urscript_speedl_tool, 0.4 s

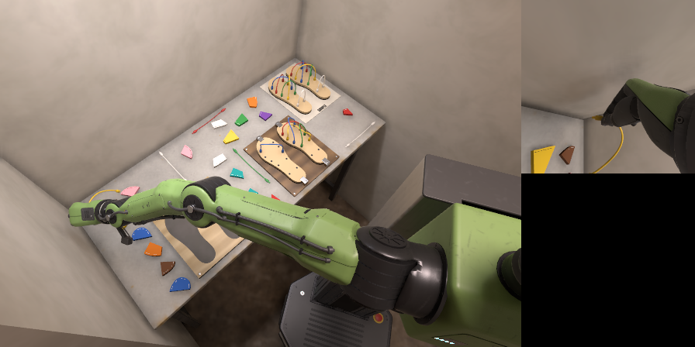R -503 905 369, -36 81 46, -93 -26 -26, 0, tips 16 42 126, 16 57 127, 7 44 67, -10 42 59. Base. Camera 1105, 1 87 49, 100 -1 0

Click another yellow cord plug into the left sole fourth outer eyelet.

speedl(in_tool([0.011, -0.002, -0.010, -0.04, 0.03, -0.71]), a=5)
rq_move(255)
set_thumb([0.001, 0.002, 0.002])
set_index([0.001, -0.004, 0.000])
set_middle([0.000, 0.000, 0.000])
set_ring([0.000, 0.000, 0.000])
set_base([0.000, 0.000, 0.000])
